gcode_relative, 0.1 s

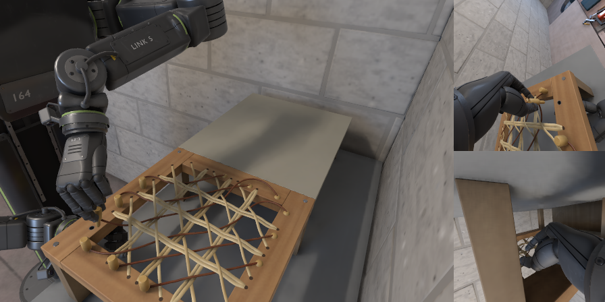R 428 -149 836, 81 -30 51, 53 75 -40, 7, tips 12 26 105, 13 53 106, 5 36 62, -9 34 55, -18 32 50. L 420 -150 943, 22 6 -97, -48 88 -6, 2, tips 13 -30 105, 13 -51 105, 6 -38 53, -9 -35 47, -18 -35 43. Base. Camera 731 -315 1261, -39 73 -56, 87 49 3

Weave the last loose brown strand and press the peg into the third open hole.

T1 G91 G1 X0.0 Y0.0 Z0.0 A0.0 B0.0 C0.0 S6.4
T2 G91 G1 X-10.9 Y-7.5 Z1.3 A1.3 B-1.8 C-2.6 S0.0
